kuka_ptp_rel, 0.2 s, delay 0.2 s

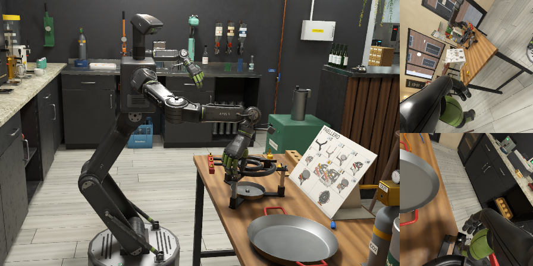R joints 57 69 -52 63 57 -109 126, 388 -632 163, 10 14 -98, -77 -62 -17, 28, tips 14 25 124, 21 67 125, 4 69 125, -13 69 122, -27 70 109. L joints 44 99 -41 99 138 -64 -96, 404 428 312, 42 -3 -91, -14 99 -10, 26, tips 16 -26 125, 24 -67 125, 6 -67 125, -10 -40 66, -21 -39 60. Torso joints 458. Base. Camera -30 -2015 734, 18 94 -28, 98 -17 5

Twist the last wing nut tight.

R: PTP_REL {A1 -0.06, A2 0.26, A3 0.15, A4 0.66, A5 0.23, A6 -0.36, A7 0.33}
R: GRIP(27.2)
L: GRIP(26.2)
